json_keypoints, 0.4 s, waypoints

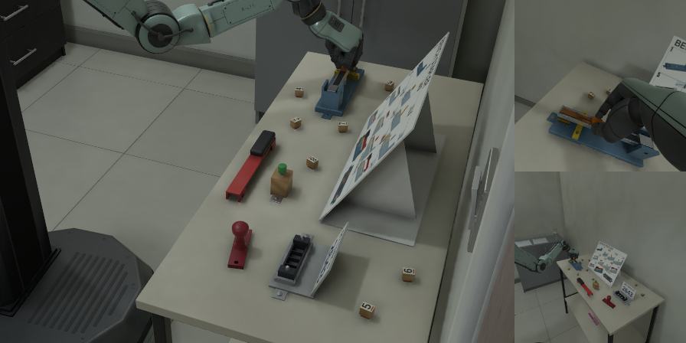R 716 413 72, 7 25 -97, 99 -17 2, 2, tips 20 41 148, 22 70 150, 8 54 76, -13 52 67. Base. Camera 900 -1191 911, -20 78 -60, 96 26 2
{"arm": {"points": [708.3, 383.0, 188.0, 705.5, 415.2, 71.9, 727.0, 411.5, 72.4], "thumb": [20.0, 41.3, 148.4], "index": [21.7, 69.8, 150.2], "middle": [8.3, 54.5, 75.7], "ring": [-13.3, 51.8, 67.0]}, "base": [0.0, 0.0, 0.000]}

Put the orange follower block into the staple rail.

{"arm": {"points": [708.2, 383.1, 188.1, 704.2, 415.5, 72.0, 728.4, 411.3, 72.6], "thumb": [19.9, 39.3, 148.4], "index": [21.9, 71.2, 150.2], "middle": [8.3, 54.6, 75.7], "ring": [-13.3, 51.8, 66.9]}}
